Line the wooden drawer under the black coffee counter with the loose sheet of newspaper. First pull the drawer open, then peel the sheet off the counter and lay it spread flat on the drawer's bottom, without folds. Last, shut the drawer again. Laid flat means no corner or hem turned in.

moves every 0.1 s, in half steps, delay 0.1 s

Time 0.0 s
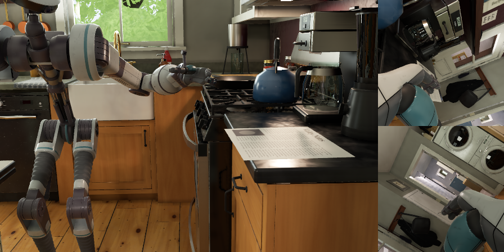C513 R329511500593494464463498407119t521486652i530630654m506630655e218582607 L501529615465488407408486537119t521513652i530370654m506370654e437556769

hold
L501500498505504494500t500497501i500503501m500504500
L503498497515510486500t500493501i500507501m500507500
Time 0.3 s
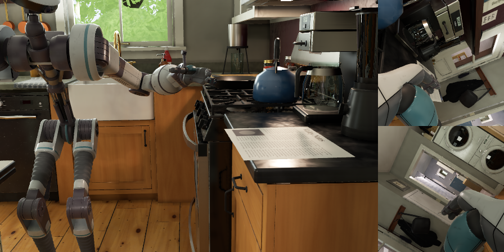C513 R329511500593494464463498407119t521486652i530630654m506630655e218582607 L501529615464489407408486537119t521513652i530371654m506370654e437556769

L504498493523516480500t500490501i500510501m500510500
L505498488529520475500t500490500i500510500m500510500
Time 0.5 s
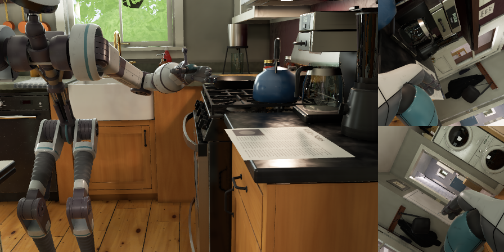C513 R329511500593494464463498407119t521486652i530630654m506630655e218582607 L501529614460497409409489541112t522508653i530377655m506375654e439555769

L504502483533524471500t500490500i500509500m500511500
L504504480533526471500t500490500i500510500m500511500
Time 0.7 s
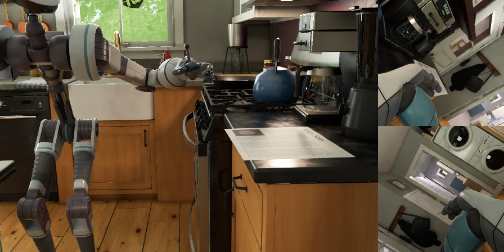C513 R329511500593494464463498407119t521486652i530630654m506630655e218582607 L502530613453512413412493547098t522501653i530383655m506382654e445551768

L505508476533528471500t500489500i500510500m500511500
L504512471533528473500t500489500i500510500m500510500e586430471
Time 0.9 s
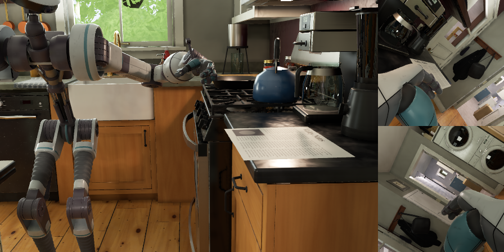C513 R329511500593494464463498407119t521486652i530630654m506630655e218582607 L502532610445532423418497557081t522493653i530392655m506391654e457542765

L503516466533530473500t500489500i500510500m500510500e591426462
L501520462532532475500t500490500i500510500m500511500e591436452
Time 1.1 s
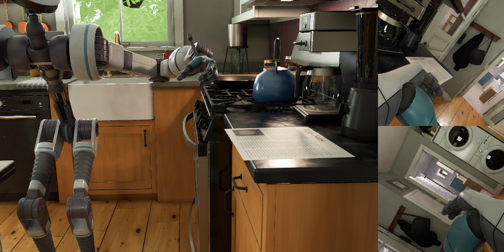C513 R329511500593494464463498407119t521486652i530630654m506630655e218582607 L502533608442543431422496563071t522488653i530396655m506396654e462538764

L502524454531534476500t500490500i500511500m500511500e596440438
L503530450531536479500t500491500i500511500m500511500e597442430
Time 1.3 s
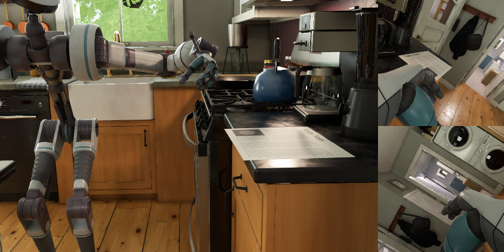C513 R329511500593494464463498407119t521486652i530630654m506630655e218582607 L502537603438559448433494574055t522480653i530405655m506405655e477528756

L502536446530538481500t500491500i500511500m500510500e594468415
L501542440527540481500t500491500i500506500m500505500e594492397
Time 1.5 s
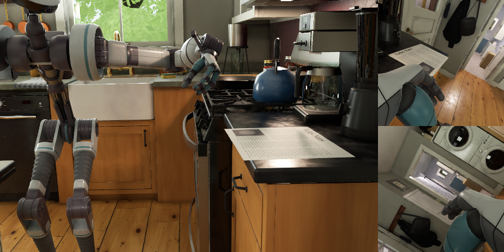C513 R329511500593494464463498407119t521486652i530630654m506630655e218582607 L502540600437566460441491580045t522476653i530410655m506410655e483525751

L501546435526542483500t500492500i500506500m500505500e592486387
L500552429524542484500t500497500m500504500
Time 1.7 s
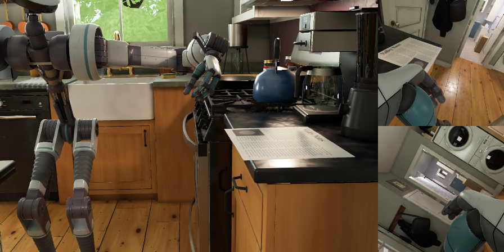C513 R329511500593494464463498407119t521486652i530630654m506630655e218582607 L503545594436574477453487587036t522470653i530415655m506414655e493524741

L499556428522544484500t500501500m500501500
L499558425519546484500t500496499i500504499m500502499e568492369
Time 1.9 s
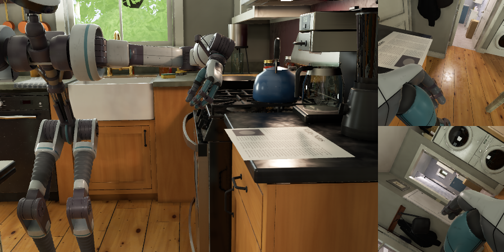C513 R329511500593494464463498407119t521486652i530630654m506630655e218583607 L503552587438578494467480592031t522468653i530418655m506417655e502522728

L502560425515548486500t500498500i500500499m500501500e558504365
L503560423513548488500i500499500e550490366
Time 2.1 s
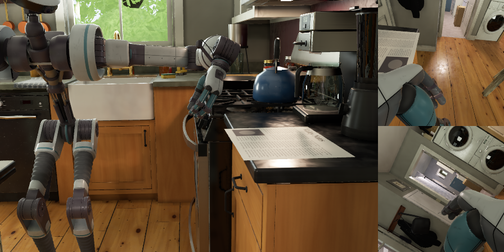C513 R329511500593494464463498407119t521486652i530630654m506630655e218583607 L503558579443581511483475595028t522467653i530420654m506417654e510520714

L502558425512548486500e541470366
L499558428507550485500
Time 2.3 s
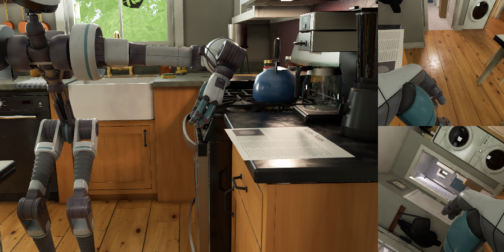C513 R329512500593494464463498407119t521486652i530630654m506630655e218583607 L504567570451583528503470595028t522467653i530418655m506418654e518518692

L499552431505550485500
L501552438503548484500
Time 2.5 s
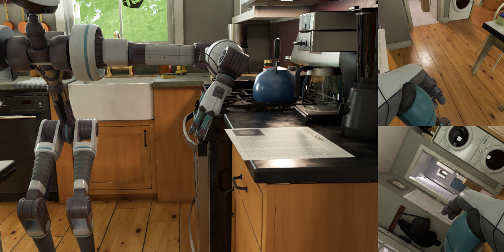C513 R329511500593494464463498407119t521486652i530630654m506630655e218583607 L504572563462584538520468592029t522467653i530418655m506418655e521515678

L501550440502548483500
L501546443503548481500
